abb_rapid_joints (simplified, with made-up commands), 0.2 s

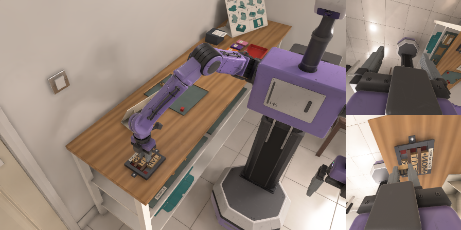R joints 126 9 -21 80 31 -56 -16, 547 -432 126, 0 0 -100, -1 -100 0, 24. L joints 146 8 26 56 19 -117 55, 573 191 469, 0 0 -100, 0 -100 0, 94. Torso joints 780. Base. Camera 1018 36 1033, -58 -40 -71, -57 82 0
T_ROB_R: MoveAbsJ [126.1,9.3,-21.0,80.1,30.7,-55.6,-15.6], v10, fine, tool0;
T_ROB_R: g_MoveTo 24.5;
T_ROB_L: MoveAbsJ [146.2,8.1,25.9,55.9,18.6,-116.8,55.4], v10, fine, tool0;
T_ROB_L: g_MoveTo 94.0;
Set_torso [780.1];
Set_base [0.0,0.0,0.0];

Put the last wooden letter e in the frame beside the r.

T_ROB_R: MoveAbsJ [119.6,11.0,-19.2,77.9,30.2,-49.9,-17.7], v300, fine, tool0;
T_ROB_R: g_MoveTo 18.5;
T_ROB_L: MoveAbsJ [146.3,8.2,25.9,56.1,18.6,-116.8,55.4], v10, fine, tool0;
